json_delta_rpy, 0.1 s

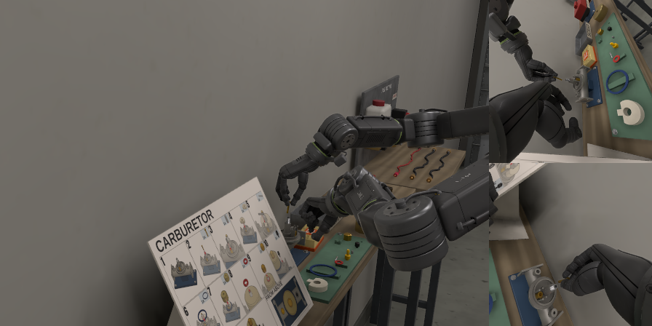R 594 1 152, 6 0 -100, 87 50 5, 1, tips 13 32 105, 18 46 105, 3 45 105, -11 40 103, -23 41 92. L 498 128 127, 44 13 -89, -52 84 -14, 7, tips 14 -25 90, 15 -53 91, 5 -37 62, -8 -33 56, -18 -33 50. Base. Camera 95 1419 661, 39 -88 -27, -91 -42 5

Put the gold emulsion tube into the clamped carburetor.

{"right": {"position": {"x": -0.1, "y": -0.9, "z": 0.1}, "grip": 0.00}, "left": {"position": {"x": 0.1, "y": -0.7, "z": -0.3}, "grip": 0.09}}
